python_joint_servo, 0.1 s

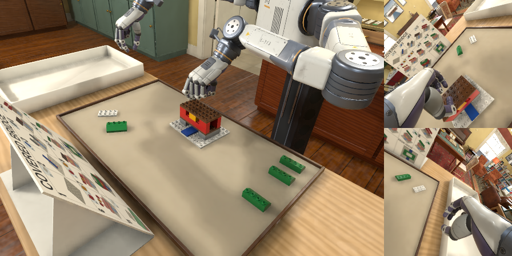R joints 93 40 -87 96 66 -69 48, 637 -139 180, 0 -1 -100, 98 21 0, 17, tips 15 30 124, 24 63 125, 7 63 125, -10 40 66, -21 39 60. L joints 80 58 -83 133 48 -88 83, 476 203 117, 0 1 -100, -99 -15 0, 13, tips 18 -26 106, 18 -66 108, 6 -43 74, -10 -40 66, -22 -39 60. Torso joints 651. Base. Camera 729 860 519, -27 -76 -59, -95 31 3
right.servo_j([1.630, 0.693, -1.521, 1.670, 1.157, -1.203, 0.834])
right.gripper.move(0.017)
right.move_thumb(0.015, 0.030, 0.124)
right.move_index(0.024, 0.063, 0.125)
right.move_middle(0.007, 0.063, 0.125)
right.move_ring(-0.010, 0.040, 0.066)
right.move_little(-0.021, 0.039, 0.060)
left.servo_j([1.390, 1.017, -1.441, 2.321, 0.839, -1.537, 1.441])
left.gripper.move(0.013)
left.move_thumb(0.018, -0.026, 0.106)
left.move_index(0.018, -0.066, 0.108)
left.move_middle(0.006, -0.043, 0.074)
left.move_ring(-0.010, -0.040, 0.066)
left.move_little(-0.022, -0.039, 0.060)
torso.move(0.651)
base.move(0.000, 0.000, 0.000)

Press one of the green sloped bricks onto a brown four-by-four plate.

right.servo_j([1.628, 0.694, -1.522, 1.669, 1.156, -1.201, 0.834])
right.move_middle(0.007, 0.063, 0.126)
right.move_ring(-0.010, 0.041, 0.065)
left.servo_j([1.397, 1.221, -1.446, 2.310, 0.951, -1.235, 1.058])
left.gripper.move(0.010)
left.move_thumb(0.018, -0.028, 0.106)
left.move_index(0.018, -0.062, 0.108)
left.move_middle(0.007, -0.043, 0.075)
left.move_ring(-0.010, -0.040, 0.067)
left.move_little(-0.021, -0.040, 0.059)
